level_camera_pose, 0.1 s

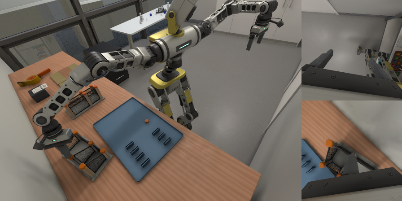R -461 582 287, 7 94 -33, -97 -1 -23, 0. L 600 482 900, 0 100 0, -81 0 -59, 110. Base. Camera 1551, -9 70 71, 99 13 0
R385645322507594467403499477000 L650620475500600500419500441110 B500500500

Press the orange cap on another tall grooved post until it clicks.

R385646322507594467403499477000
